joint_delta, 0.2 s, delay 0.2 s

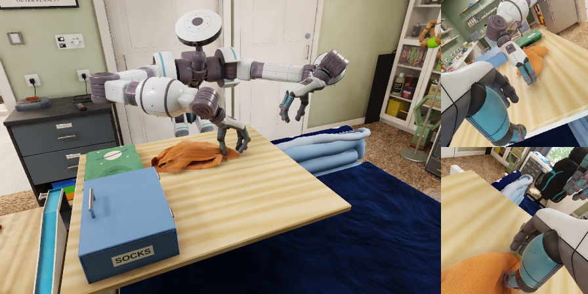R joints -45 142 83 91 125 -62 -53, 757 -38 888, 1 0 -100, -13 99 0, 43, tips 21 26 153, 30 89 155, 6 90 154. L joints 121 50 -66 85 121 -79 -46, 791 208 1004, -2 -18 -98, -13 98 -18, 45, tips 22 -25 153, 30 -90 154, 6 -91 154. Torso joints 268. Base. Camera 1668 -394 1407, -84 28 -46, 33 94 -2

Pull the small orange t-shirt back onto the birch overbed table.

R499500499499500501499499t500500500m500499500 L500500500500500500500501t500500500m500500500 B500500500
